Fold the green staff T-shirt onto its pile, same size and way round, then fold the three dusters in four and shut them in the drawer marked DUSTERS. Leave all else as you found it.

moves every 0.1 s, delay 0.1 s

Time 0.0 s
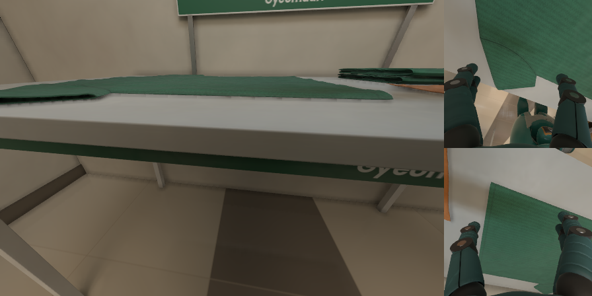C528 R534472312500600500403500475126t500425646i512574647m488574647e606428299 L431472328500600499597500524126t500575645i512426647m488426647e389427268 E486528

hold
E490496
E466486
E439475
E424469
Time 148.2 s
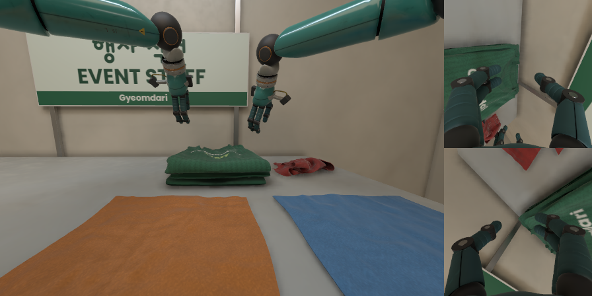C509 R537497384507582557432546442055t500463646i512536647m488536647e584453295 L467488379500574567500433574056t500537646i512464647m488464646e409455293 E500509

R512502485493513507500t500502500i500498500m500498500 L497491482496500500500t500498500i500501500m500501500
R512499485494513507500t500506499i500495499m500495499 L496490482496500500500t500501500m500501500
R512501485494514507500t500502500i500498500m500498500 L496492481496500500500t500501500i500499500m500501500
R513500486494514507500 L497493481496500500500
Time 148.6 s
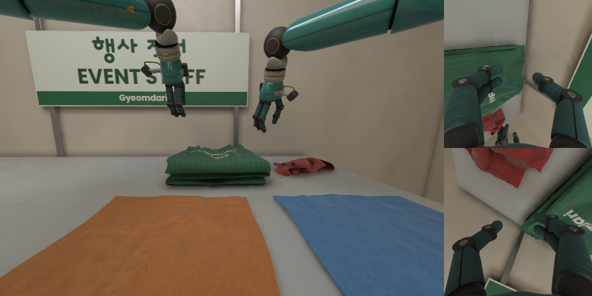C509 R543498377509588547418533454049t500467645i512533646m488533646e588453294 L465484371500578563500437578052t500534645i512466647m488466647e405452291 E500509

R512501486494513507500 L496493482496500500500t500498500i500502500
R512501486494513507500 L496493482496500500500t500495499i500504499m500504499
R512501486493513507500i500499500m500499500 L496494482496500500500t500499500i500501500m500501500
R512502486493513507500 L497495482496500500500m500501500
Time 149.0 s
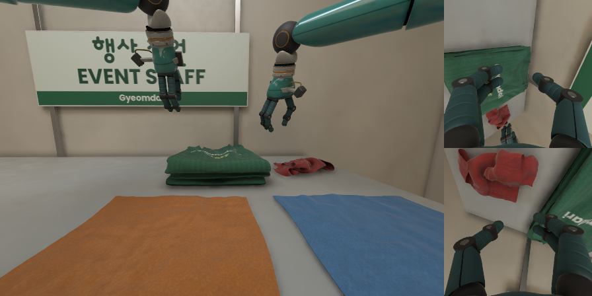C509 R548499371508592537407520469049t500467645i512533647m488533647e592453292 L464481362500581559500441581047t500532645i512468646m488468646e402450289 E500509

R512502488494513507500t500502500i500498500m500498500 L496496483495500500500t500501501i500500501
R511502489495511507500t500501500m500499500 L496496484496500500500
R510501490495510506500t500502500m500498500 L497497486497500500500t500498500i500501500m500501500e495494495
R509501491495509505500t500501500m500499500 L497498487497500500500t500499500e495494495
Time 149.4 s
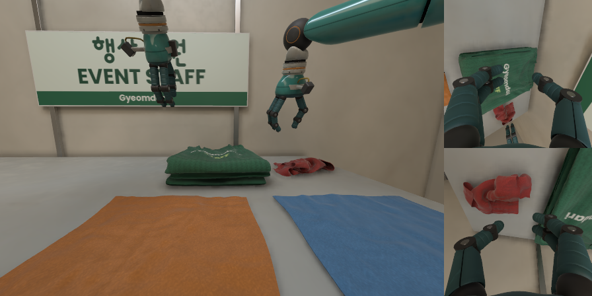C509 R553499365504596528401508485047t500468646i512532647m488532647e596454290 L462479355500584554500446584048t500533646i512468647m488468646e400448287 E500509

R508502493496508504500 L497499489497500500500
R506502494497507503500 L498500491
R505502495497505503500i500499500 L498501493498500500500i500501500m500501500
R504500496498504502500 L498500495
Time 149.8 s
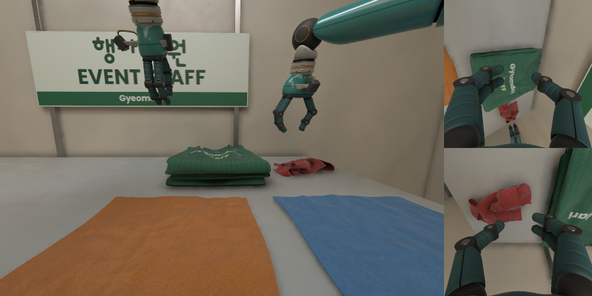C509 R556500362501597522400502496046t500468646i512531647m488531647e599454289 L461479350500586551500449586046t500532646i512469647m488469646e398448285 E500509

R503500498499503501500 L499500497
R501500499 L500500498
hold
hold
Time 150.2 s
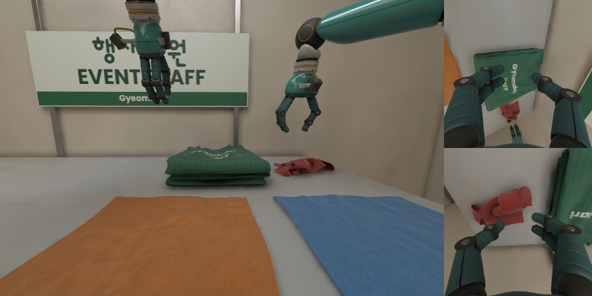C509 R557500361500598521400500500045t500468646i512531647m488531647e599454288 L461479349500586550500450586045t500532646i512470647m488469646e398447285 E500509

hold
B500497500
B501492500
B502486500
B503480500
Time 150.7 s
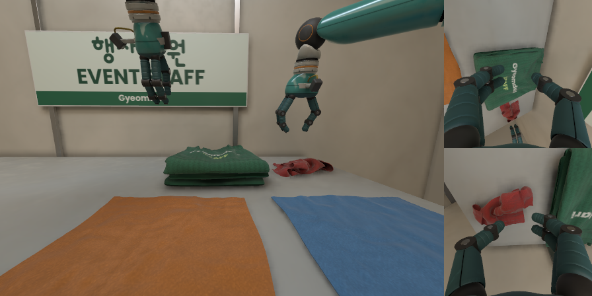C509 R558499367500598521400500499045t500468646i512531647m488531647e601453294 L461478355500586550500450586045t500532646i512470647m488469646e399446291 E500509

B503475500
B503471500
B504468499
B505466499
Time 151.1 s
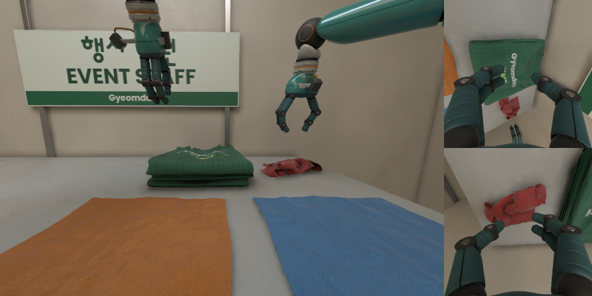C509 R560501368500598521400500499045t500468646i512531647m488531647e603455295 L464480355500586550499450586045t500532646i512470647m488469646e401448291 E500509

B505465500
B504465500
B504466500
B504468500
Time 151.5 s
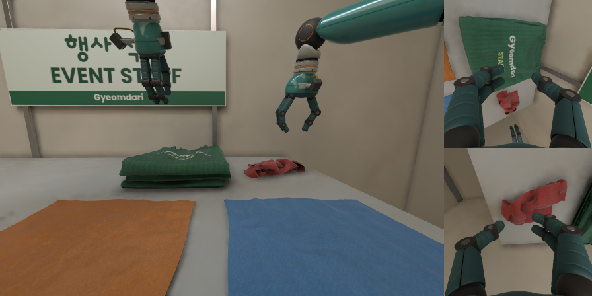C508 R564501370500598521400500499045t500468646i512531647m488531647e607455297 L468480358500586550499450586045t500532646i512470647m488469646e405448293 E500509

B504471500
B503476500
R499500500 B502481500
B502486500
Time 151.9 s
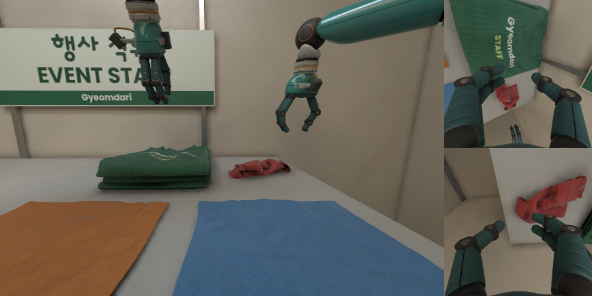C508 R555496368500598521400500499045t500468646i512531647m488531647e597450295 L459475356500587550500450587045t500532646i512470647m488469646e396443291 E500509

B501492500
hold
L498500500
hold
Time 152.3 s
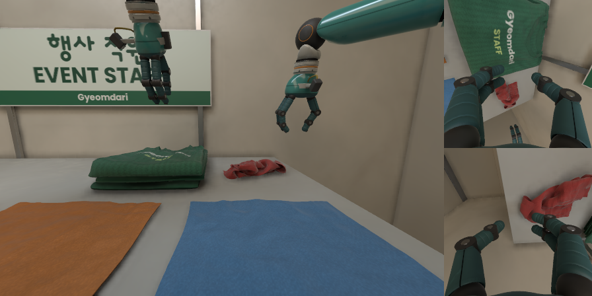C509 R557500365500598521400500500045t500468646i512531647m488531647e600454292 L461479353500586550500450586045t500532646i512470647m488469646e398447289 E500509

hold
hold
L502501500500501501500
L504502501499503501500t500499500
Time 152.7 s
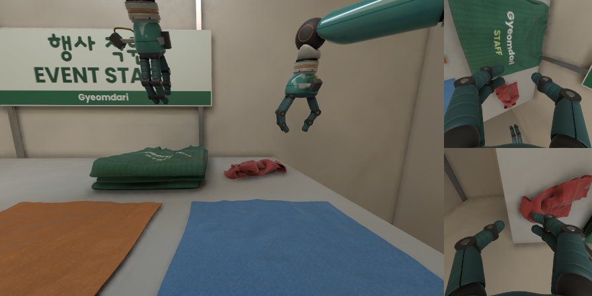C509 R558500365500598521400500500045t500468646i512531647m488531647e600454292 L462479353500586550501450586045t500532646i512470647m488469646e398447289 E500509

L506503501499505502500
L508504501498506503500
L510506502498508503500i500501500m500501500
L512507502498509504500i500501500m500500501
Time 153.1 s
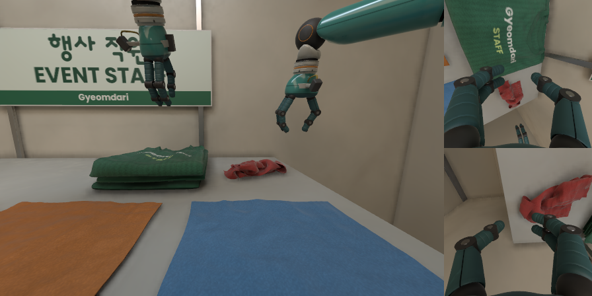C509 R558500365500598521400500500045t500468646i512531647m488531647e600454292 L465480354501588548510452587045t500531646i512470647m488469646e401447291 E500509

L513508502497510505500t500496499i500503500m500502500
L515508503497511505500t500499500i500501500m500500501
L516510504497513505500t500496499i500503499m500503499
L517512503497514506500t500500501i500501500m500501500
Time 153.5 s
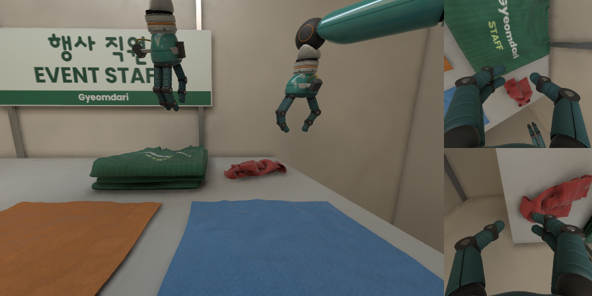C509 R558500365500598521400500500045t500468646i512531647m488531647e600454292 L471484355502590544528458586041t500529645i512472646m488470647e406448294 E500509

L517512504496514506500m500502499
L517512504496514506500t500501500
L516512504497514506500m500501500
L516513504497515506500t500499499m500499500
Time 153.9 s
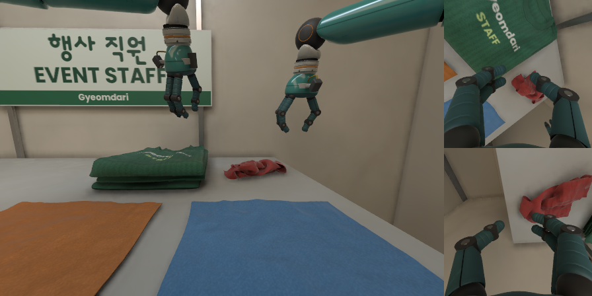C509 R558500365500598521400500500045t500468646i512531647m488531647e600454292 L479490356503592538550466580040t500529645i512472646m488472646e414450298 E500509

L515513504496514506500t500495499i500502499m500502500
L515514504496514506500t500499500i500502500
L515514505497514506500t500497500i500503500m500503500
L515514505497514506500t500501501i500501501
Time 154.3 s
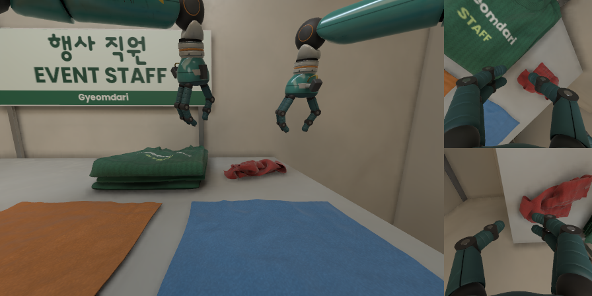C509 R558500365500598521400500500045t500468646i512531647m488531647e600454292 L485496358502595532569476569036t500526645i512474646m488474646e422452301 E500509

L514514505497514506500t500497500i500502500m500502500
L514514504497515506500t500500501i500501500
L513515505497515504500
L513515505498515502500t500500501m500499500
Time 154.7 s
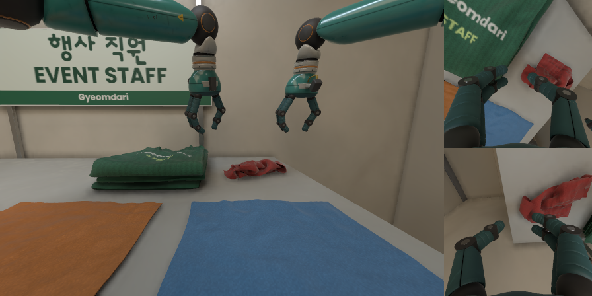C509 R558500365500598521400500500045t500468646i512531647m488531647e600454292 L491502360501596527584485552033t500525646i512475646m488475646e429455303 E500509

L512516505498515502500t500499500i500501500m500501501
L512516505498516502500i500502500
L512517505498516501500t500495499i500503500m500502500
L511517506499515501500t500498500i500500501m500501500
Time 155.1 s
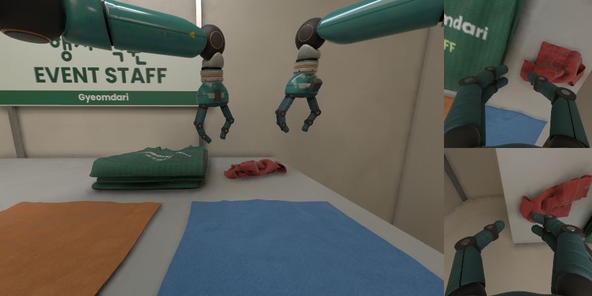C509 R558500365500598521400500500045t500468646i512531647m488531647e600454292 L497509362504597523594488532031t500524646i512477646m488476647e434459304 E500509

L510517505499515501500i500501500m500502500
L510516505498514501500t500499500m500501500
L508514505498512501500t500500499i500502500m500502500
L507512504499510501500t500500499
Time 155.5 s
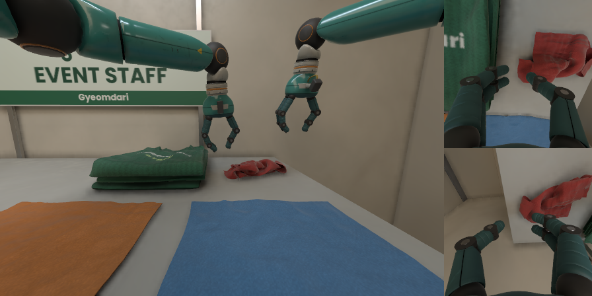C509 R558500365500598521400500500045t500468646i512531647m488531647e600454292 L501516364507598519599490512028t500522646i512478647m488477647e440463305 E500509

L505510503500508501500i500501500
L505509503500507501500t500500501
L503507503499506500500t500500501
L502505502499504500500
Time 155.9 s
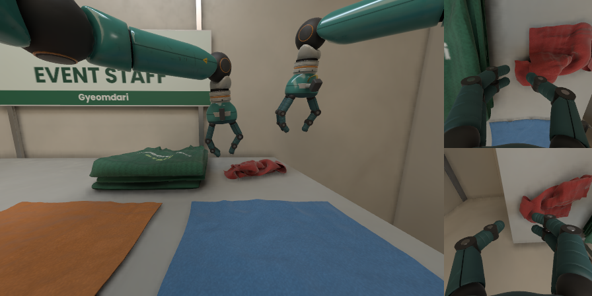C509 R558500365500598521400500500045t500468646i512531647m488531647e600454292 L503520365508598518600491501027t500522646i512479647m488479647e443465305 E500509

L501503501500502500500
L501501500
hold
hold
L500503500
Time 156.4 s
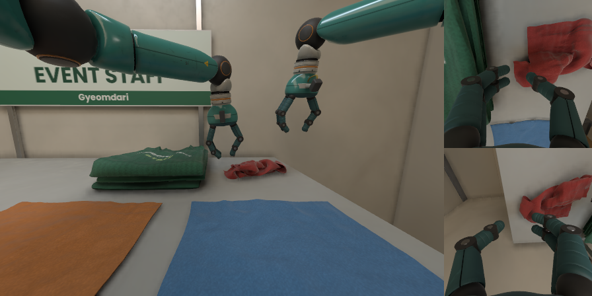C509 R558500365500598521400500500045t500468646i512531647m488531647e600454292 L503521366509598517600491499027t500522646i512479647m488479647e443466305 E500509

L500507500
L499512500
L499514501
L499516501
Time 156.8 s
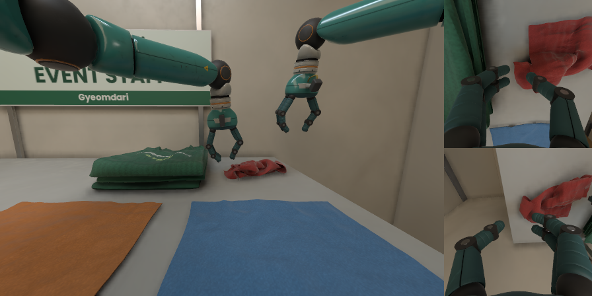C509 R558500365500598521400500500045t500468646i512531647m488531647e600454292 L503525366509598517600491499027t500522646i512479647m488479647e443468305 E500509

L500517500
L500517500
L500516501
L500513501
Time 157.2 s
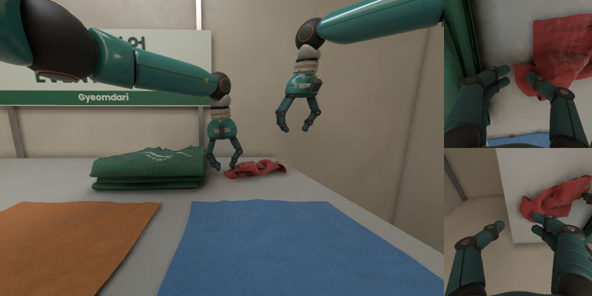C509 R558500365500598521400500500045t500468646i512531647m488531647e600454292 L503532366508598517600492499027t500522646i512479647m488479647e443472305 E500509

L500509500
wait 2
L500501500
hold
Lt500499500
L501501500t500495498i500503499m500503499
L502501500t500491497i500507498m500506498
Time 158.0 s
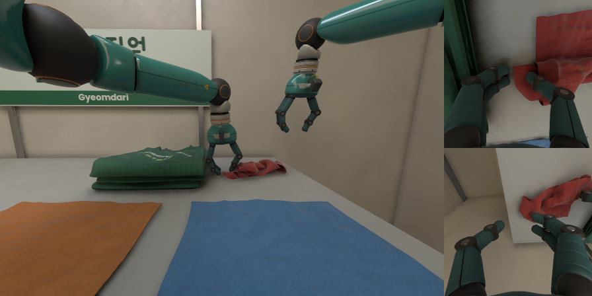C509 R558500365500598521400500500045t500468646i512531647m488531647e600454292 L503534366508598517600492499026t500522646i512479647m488479646e443473305 E500509

L502501500t500485494i500512496m500511496
L502500501t500486494i500512496m500511496
L502500501t500483492i500514495m500514495
L502500500t500507505i500496503m500496503
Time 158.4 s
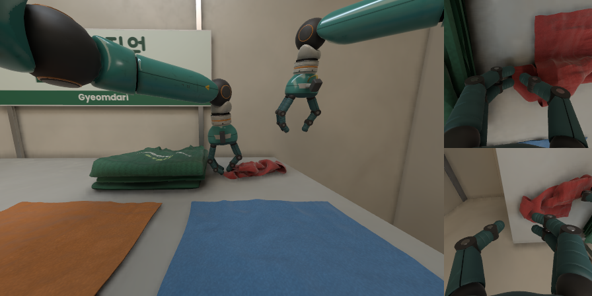C509 R558500365500598521400500500045t500468646i512531647m488531647e600454292 L504535366509598517600492499000t500504639i512492642m488492642e444473305 E500509

L502500500t500509506i500494504m500494504
L502500500t500507505i500496503m500495503
L502500500t500503501i500498501m500497501
L502500500t500493497i500506498m500505499
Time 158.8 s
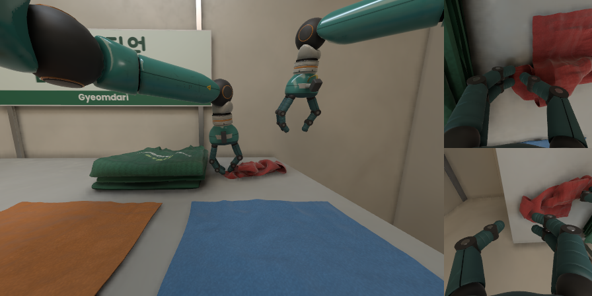C509 R558500365500598521400500500045t500468646i512531647m488531647e600454292 L505535366509598517600491499007t500512644i512488646m488487645e445473305 E500509

L503500500t500484493i500513495m500512496
Lt500478488i500517492m500517492
L502500500t500483491i500514494m500514494
L502500500i500512495m500512495
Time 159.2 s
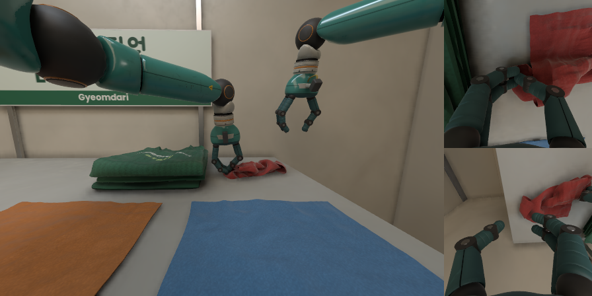C509 R558500365500598521400500500045t500468646i512531647m488531647e600454292 L506535366509598517600491499000t500500639i512496643m488495642e446473305 E500509

Lt500507506i500497504m500497504
Lt500507506i500498504m500497504
Lt500505505i500500503m500499503
Lt500500502i500503501m500502501
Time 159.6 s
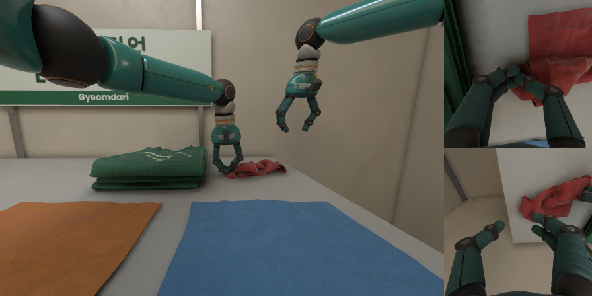C509 R558500365500598521400500500045t500468646i512531647m488531647e600454292 L506535366509598517600491499000t500505644i512494646m488494646e447473305 E500509

Lt500497501i500505500m500504501
Lt500495500i500505499m500504500
Lm500505500
Lt500488494i500510495m500508496
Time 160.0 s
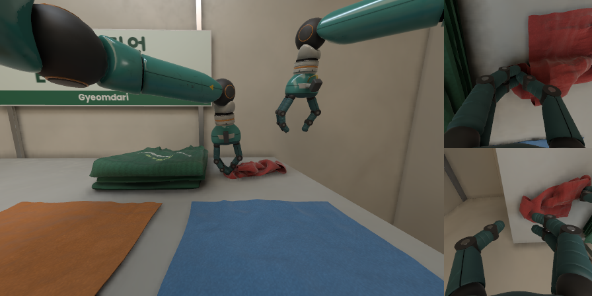C509 R558500365500598521400500500045t500468646i512531647m488531647e600454292 L506534366509598517600491499000t500505647i512496648m488496647e446473305 E500509

L500500500t500479488i500518491m500516492
L500497499t500473482i500523487m500521488
L499492498
L498487497t500476484m500519489
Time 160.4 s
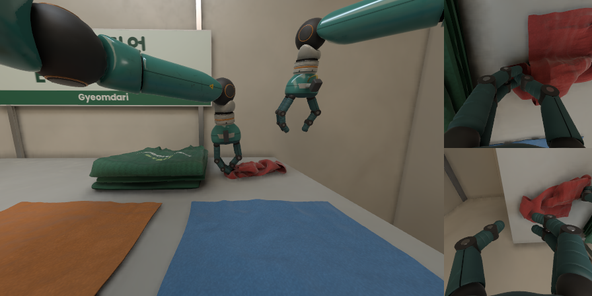C509 R558500365500598521400500500045t500468646i512531647m488531647e600454292 L506533366508598517600492499000t500501644i512500646m488499646e446472305 E500509

L497484495i500520489
L497484492
L497485490
L497487488t500504501i500496500m500497500
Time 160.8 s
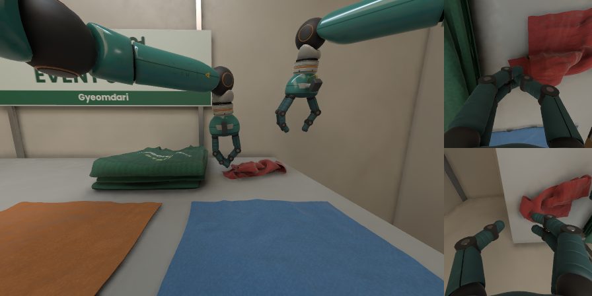C509 R558500365500598521400500500045t500468646i512531647m488531647e600454292 L505526362509598518600492499000t500501644i512500646m488499646e442469305 E500509

L496488487
L496491489t500504501m500497501
L498494491t500499498i500501499m500502499
L499497495t500499499i500501500m500501500
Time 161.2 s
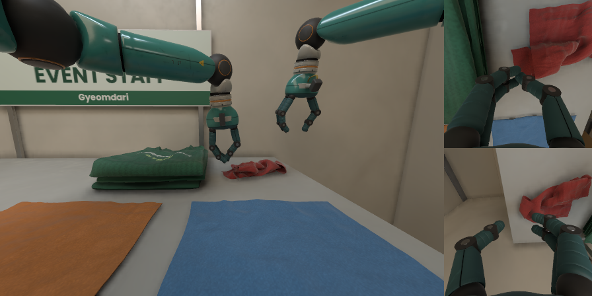C509 R558500365500598521400500500045t500468646i512531647m488531647e600454292 L503522358509598518600491499000t500504645i512497646m488496646e437466305 E500509

Lt500500499i500501500
Lt500499500
Li500500499
Lt500499500i500499500
Lt500500499
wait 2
L500501500500502500500
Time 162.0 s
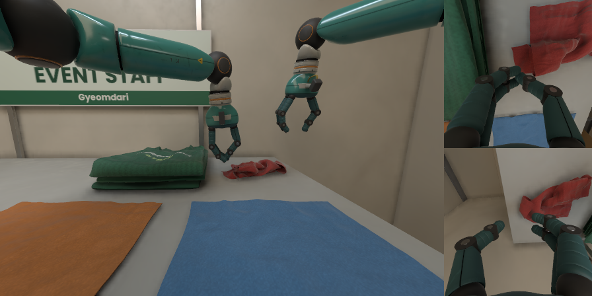C509 R558500365500598521400500500045t500468646i512531647m488531647e600454292 L503522357509598517600492499000t500504644i512497646m488497646e436466305 E500509

L501501501500505501500
L501500502500506501500
L501499502500508501500
L500500502501510501500t500501500i500498500m500499500
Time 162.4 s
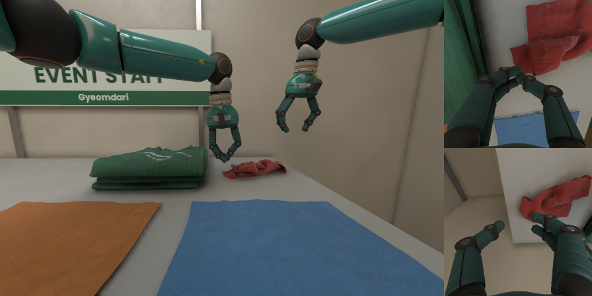C509 R558500365500598521400500500045t500468646i512531647m488531647e600454292 L503522358509598516599493490000t500504644i512497646m488497646e437466305 E500509

L500500503501512501500t500505501i500494501m500495500
L500500503500514501500t500509501i500491501m500492500
L501500503500515502500m500493501
L501501504501517502500t500506501i500494501m500494501
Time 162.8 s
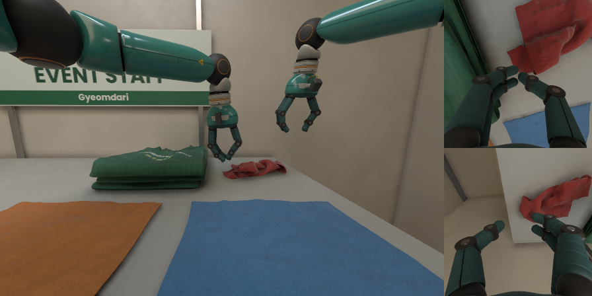C509 R558500365500598521400500500045t500468646i512531647m488531647e600454292 L504522359510598515594495467006t500513645i512489647m488490647e438467305 E500509

L501501504501518502500t500504500i500496500m500495500
L501501504501519502500
L501500503501519502500t500503500i500497500m500497500
L501500503501519502500i500498500
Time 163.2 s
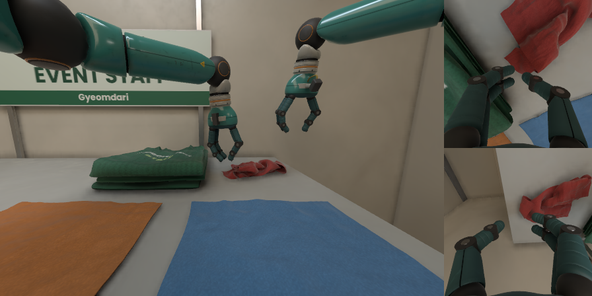C509 R558500365500598521400500500045t500468646i512531647m488531647e600454292 L504523361511598513583498445013t500516645i512486647m488486646e440467305 E500509

L501501503501519502500i500498500m500498500
L501501503500519502500m500498500
L501501503500519502500t500502500i500498500m500497500
L501501503501519502500
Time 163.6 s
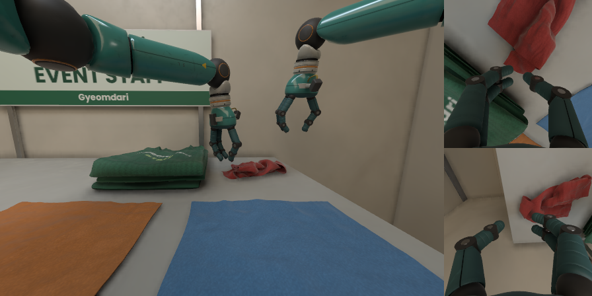C509 R558500365500598521400500500045t500468646i512531647m488531647e600454292 L505523362512599510564500423017t500517645i512484647m488484647e443467305 E500509

L500502502501519502500t500503500i500497500m500497500
L500502502501519502500
L500502502501519502500t500503500i500497500m500497500
L500502501501519503500m500498500
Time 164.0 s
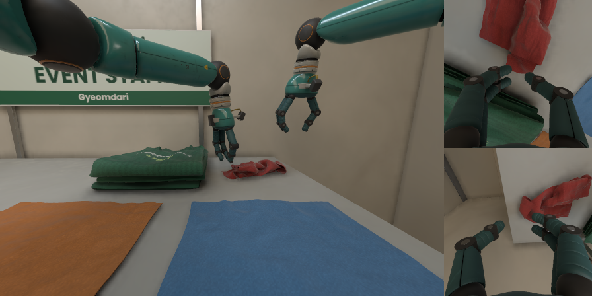C509 R558500365500598521400500500045t500468646i512531647m488531647e600454292 L505524363512599508540503408022t500520645i512481647m488481647e445468305 E500509

L501502501501519503500t500503500i500497500m500497500
L501502501500519502500t500502500m500498500
L500502501500519502500t500502500i500498500m500498500
L500503501501516502500
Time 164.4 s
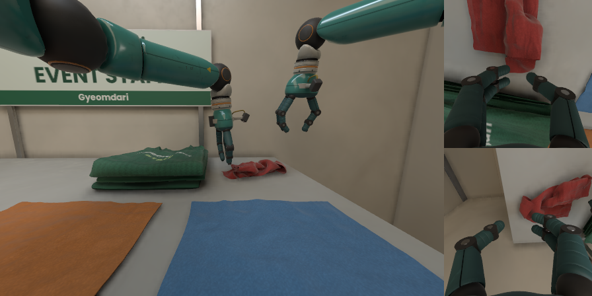C509 R558500365500598521400500500045t500468646i512531647m488531647e600454292 L505525363511599506512504401028t500523645i512478647m488478647e448468305 E500509

L500505500501512501500
L500508500
L500512500500502500500
L500514500
